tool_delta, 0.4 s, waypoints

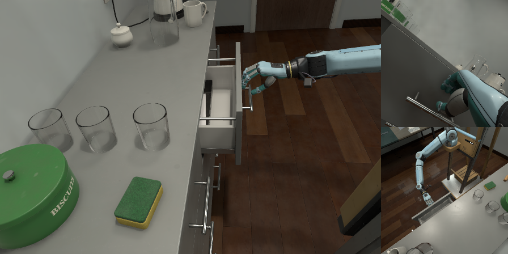R 160 571 846, -65 75 8, -75 -66 9, 29, tips 14 24 125, 21 69 125, 4 68 125, -12 70 122, -28 72 109. Camera 1299, -7 66 75, 100 10 0

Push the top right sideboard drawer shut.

R501578567500500500504t500500500i500501500m500507502l500500500
